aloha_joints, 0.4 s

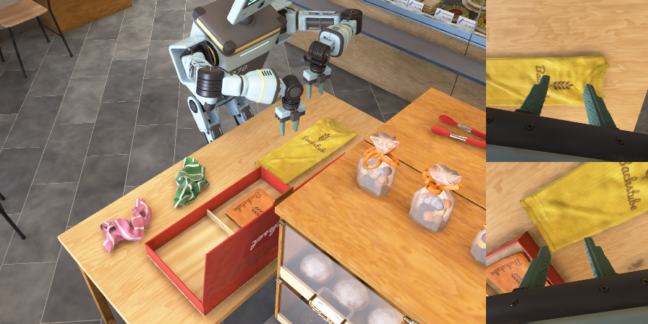R joints 136 30 -113 99 -72 77 -102, 501 -141 200, 0 -1 -100, 27 96 -1, 50. L joints 121 36 -90 119 97 -90 67, 409 124 201, 0 -1 -100, 27 96 -1, 50. Torso joints 433. Base. Camera 1465 -1251 1433, -54 48 -69, 68 73 -2
[2.106, 0.636, -1.572, 2.074, 1.692, -1.578, 1.170, 0.45, 2.376, 0.521, -1.970, 1.725, -1.262, 1.347, -1.772, 0.46, 0.433, 0.000, 0.000, 0.000]

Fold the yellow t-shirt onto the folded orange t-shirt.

[2.106, 0.651, -1.562, 2.172, 1.701, -1.576, 1.253, 0.45, 2.374, 0.521, -1.971, 1.724, -1.262, 1.347, -1.773, 0.46, 0.433, 0.027, 0.000, 0.000]
